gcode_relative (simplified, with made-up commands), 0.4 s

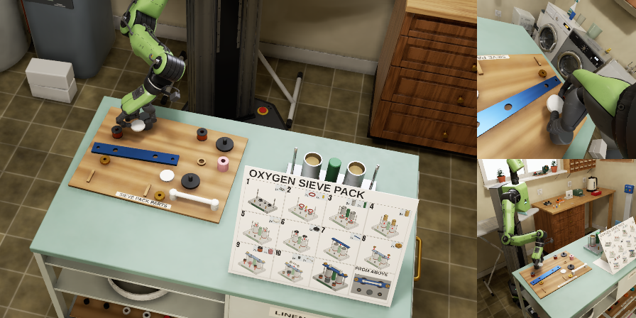R 425 -464 69, 1 0 -100, -8 -100 0, 22, tips 16 21 106, 17 72 108, 6 44 65, -10 41 58. Base. Camera 1705 -696 1500, -58 25 -78, 35 94 4

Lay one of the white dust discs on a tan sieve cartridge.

G91 G1 X0.1 Y0.1 Z1.5 A0.0 B0.4 C-0.1 S7.1
